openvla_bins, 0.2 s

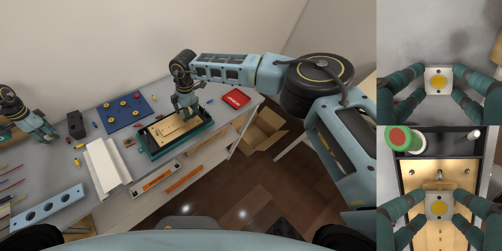R -12 -48 627, 0 57 82, 57 67 -47, 32, tips 19 -24 130, 19 24 130, -19 24 130, -19 -24 131. L -578 40 645, 0 57 82, -72 -57 40, 32, tips 18 23 131, 19 -25 131, -19 -25 131, -19 24 131. Base. Head 0 55. Camera 1367, 0 -57 -82

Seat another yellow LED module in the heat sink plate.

134 122 115 128 134 136 40 128 128 128 128 128 128 128 128 128 128 128 128 129 119 115 128 129 129 39 128 128 128 128 128 128 128 128 128 128 128 128 128 128 128 128 128
